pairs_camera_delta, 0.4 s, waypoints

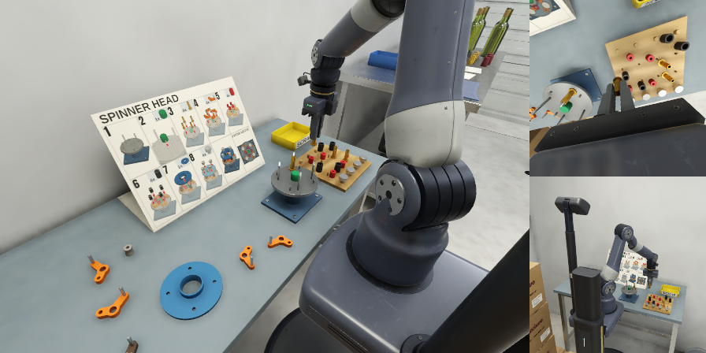R 152 -127 799, -3 80 60, 64 -45 62, 11. Base. Camera 1314, 3 -80 -60

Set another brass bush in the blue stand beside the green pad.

position x=-21 y=+52 z=-134 rotation rx=-0.4 ry=+0.1 rz=-0.1 grip=-11 | base forward=+0 left=+0 turn_left=+0.0
